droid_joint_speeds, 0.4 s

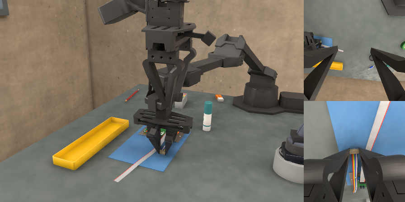R joints 62 59 34 -3 94 158, 330 23 16, -1 -14 -99, 100 -9 1, 17. L joints 48 -12 97 -1 94 47, 260 251 257, 2 -1 -100, 1 100 -1, 66. Camera 166 649 389, 28 -90 -34, -95 -30 0

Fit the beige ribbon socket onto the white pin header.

[0.00, -0.01, -0.03, 0.00, 0.00, -0.03, 0.90, 0.00, 0.00, 0.00, 0.00, 0.00, 0.00, 0.00]
